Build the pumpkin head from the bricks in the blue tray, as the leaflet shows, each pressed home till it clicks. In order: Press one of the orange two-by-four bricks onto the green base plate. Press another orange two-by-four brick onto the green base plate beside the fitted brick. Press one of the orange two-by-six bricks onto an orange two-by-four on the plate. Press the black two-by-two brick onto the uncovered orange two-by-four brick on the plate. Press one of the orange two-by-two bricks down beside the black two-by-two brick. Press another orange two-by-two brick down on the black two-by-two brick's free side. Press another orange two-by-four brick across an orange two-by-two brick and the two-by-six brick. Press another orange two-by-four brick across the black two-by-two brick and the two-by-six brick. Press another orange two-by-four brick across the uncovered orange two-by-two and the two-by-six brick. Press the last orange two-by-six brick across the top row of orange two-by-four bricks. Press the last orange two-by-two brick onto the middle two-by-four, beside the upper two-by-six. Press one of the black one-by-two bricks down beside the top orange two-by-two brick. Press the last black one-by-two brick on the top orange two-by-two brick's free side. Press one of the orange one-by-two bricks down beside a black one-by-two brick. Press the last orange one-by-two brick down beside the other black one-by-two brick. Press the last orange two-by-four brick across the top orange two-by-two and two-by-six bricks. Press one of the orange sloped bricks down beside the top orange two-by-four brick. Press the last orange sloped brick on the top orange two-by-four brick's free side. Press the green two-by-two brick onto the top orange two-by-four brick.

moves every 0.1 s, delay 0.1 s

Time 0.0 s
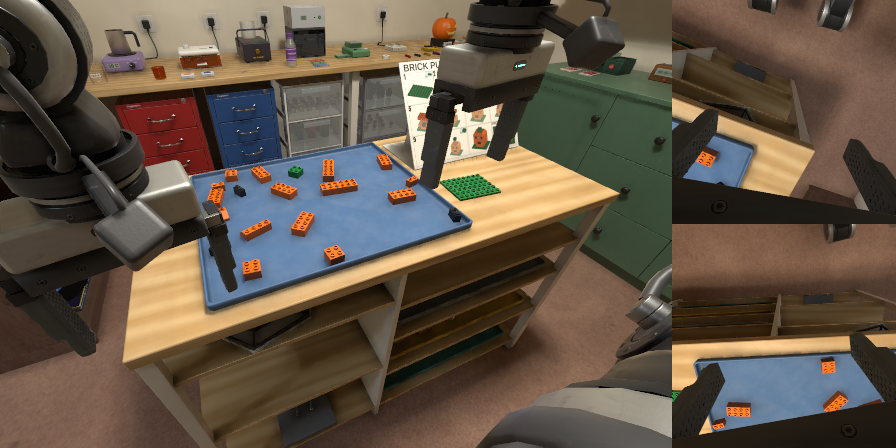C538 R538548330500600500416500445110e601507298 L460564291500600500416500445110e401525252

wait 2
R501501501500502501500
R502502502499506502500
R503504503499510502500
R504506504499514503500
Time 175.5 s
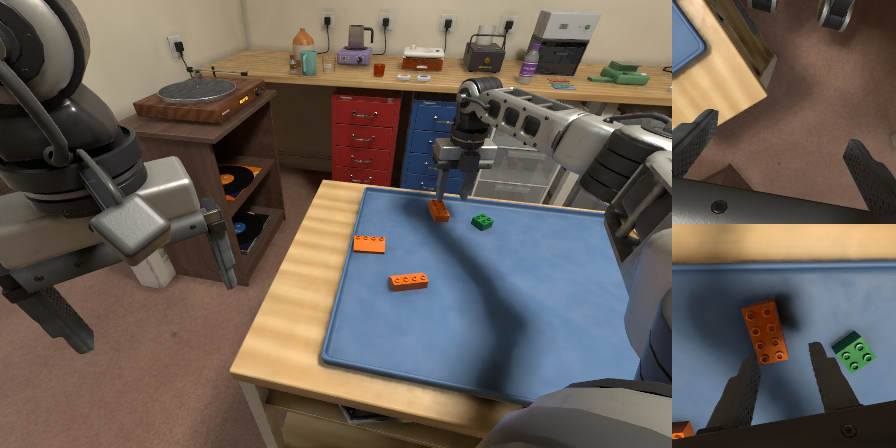C538 R563600393500600499600500501044e581545324 L460563291500600500416500445110e401525252

R499508502
hold
hold
hold
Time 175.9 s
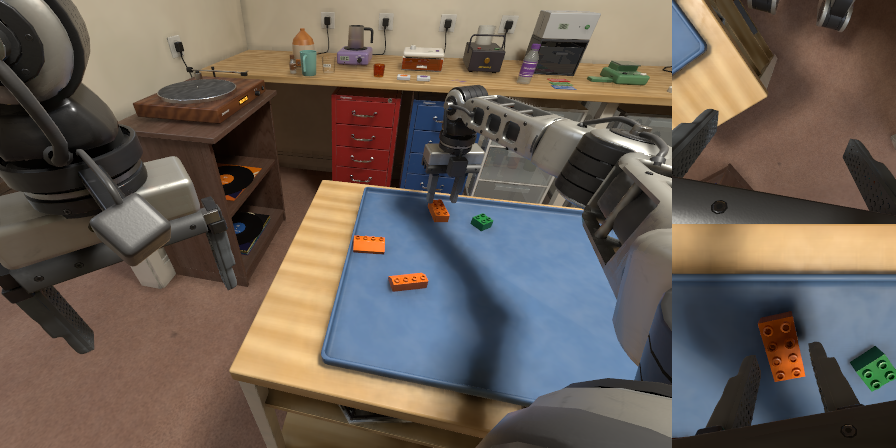C538 R560604395500600500600500502044e578546325 L460563291500600500416500445110e401525252

R500508499500501500500
R500515498
R500516499500501500500
R500513500
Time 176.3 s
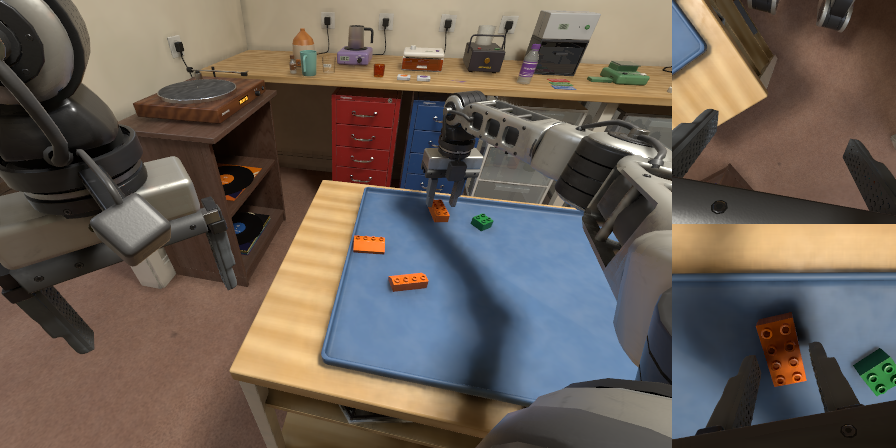C538 R560606395500600500600500501044e578547325 L460563291500600500416500445110e401525252

R500508500
R500503500
hold
hold
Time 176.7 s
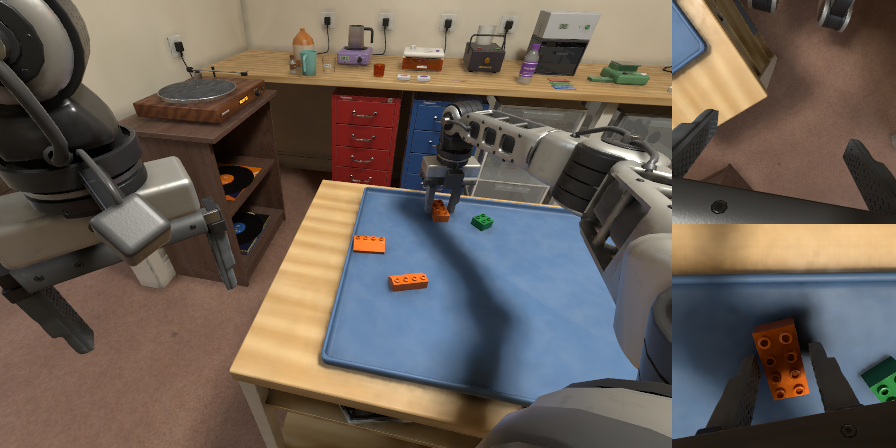C538 R560611395500600500600500501044e577549325 L460563291500600500416500445110e401525252

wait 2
R500500500500500500460
R500500500500500500460
R500500500500500500465
hold
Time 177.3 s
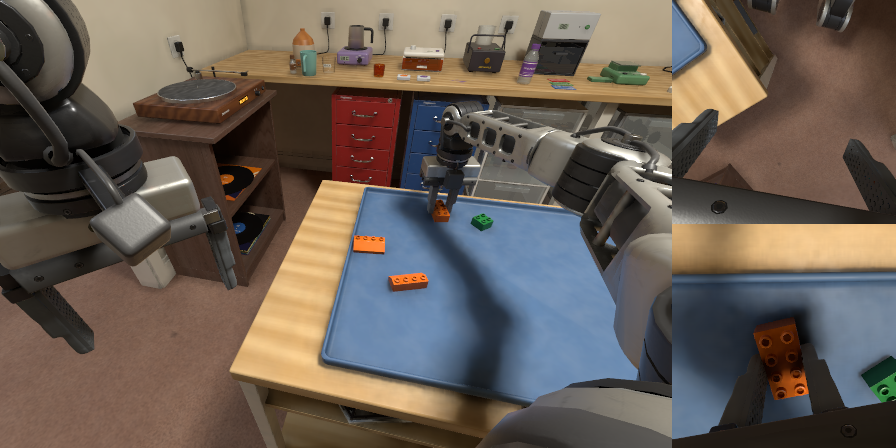C538 R560611395500600500600500501031e577549325 L460563291500600500416500445110e401525252

R500495500
R500486500
R504480497
R511478491500501500500
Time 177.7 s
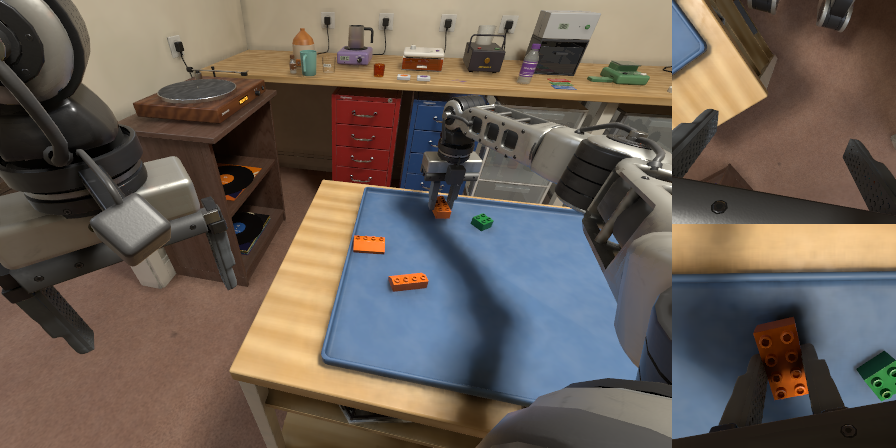C538 R561607395500600500600500500031e578548325 L460563291500600500416500445110e401525252

R522481482500502501500
R533485473499503501500
R539489467499503500500
R541491466500503500500
